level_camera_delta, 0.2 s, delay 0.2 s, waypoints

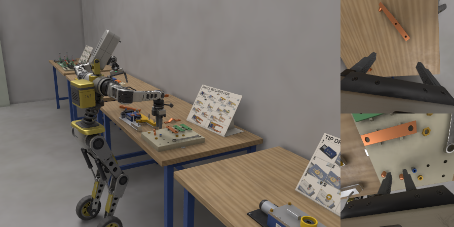R -72 724 2020, 1 100 0, 47 0 -88, 30. L -431 605 2786, 26 97 -2, -97 26 1, 110. Base. Camera 1664, 0 30 95, 100 0 0

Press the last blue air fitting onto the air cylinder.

R512506448500500500500 L501500500500501500500 B500500500
